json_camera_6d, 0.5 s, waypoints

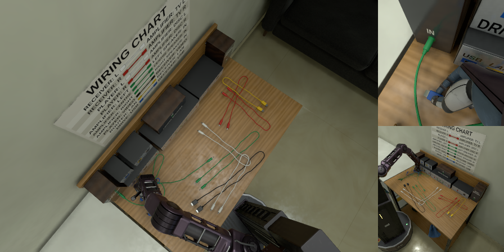R -234 353 1172, 11 81 58, -65 -38 66, 0, tips 14 32 104, 13 50 105, 6 37 53, -8 36 48, -19 35 43. Base. Camera 1240, 0 -24 -97
{"arm": {"position": [-0.234, 0.353, 1.172], "rotation": [-0.750, 0.451, -0.484, -0.651, -0.377, 0.659], "gripper": 0.000, "thumb": [0.014, 0.032, 0.104], "index": [0.013, 0.050, 0.105], "middle": [0.006, 0.037, 0.053], "ring": [-0.008, 0.036, 0.048], "little": [-0.019, 0.035, 0.043]}, "base": [0.000, 0.000, 0.000]}

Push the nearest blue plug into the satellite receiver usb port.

{"arm": {"position": [-0.234, 0.353, 1.173], "rotation": [-0.751, 0.450, -0.484, -0.651, -0.377, 0.659], "gripper": 0.003, "thumb": [0.014, 0.028, 0.104], "index": [0.013, 0.054, 0.105], "middle": [0.006, 0.037, 0.053], "ring": [-0.008, 0.036, 0.048], "little": [-0.018, 0.035, 0.043]}, "base": [0.000, 0.000, 0.000]}
